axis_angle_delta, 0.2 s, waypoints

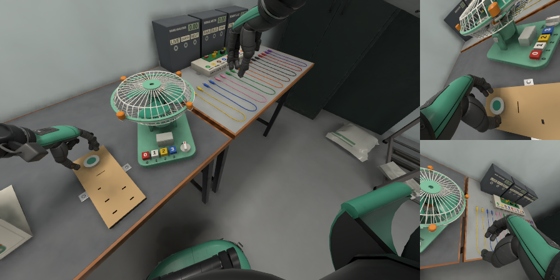R 500 -220 268, 0 0 -100, 100 1 0, 25, tips 15 27 125, 24 67 125, 6 67 125, -10 40 66, -21 39 60. L 489 233 56, -1 0 -100, -87 50 1, 52, tips 15 -13 125, 24 -80 125, 6 -81 126, -10 -40 66, -21 -39 59. Base. Camera 153 -26 447, 59 -23 -77, -30 -95 5

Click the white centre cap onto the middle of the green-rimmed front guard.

right position: 0.0 0.0 0.0; gripper: 2.6; thumb: 0.0 -0.1 0.0; index: 0.0 0.1 0.1; middle: 0.0 0.0 0.0; ring: 0.0 0.0 0.0; little: 0.0 0.0 0.0
left position: 0.0 0.1 0.1; gripper: 5.2; thumb: 0.0 0.0 0.0; index: 0.0 0.0 0.0; middle: 0.0 0.0 0.0; ring: 0.0 0.0 0.0; little: 0.0 0.0 0.0
base: 0.0 0.0 0.0
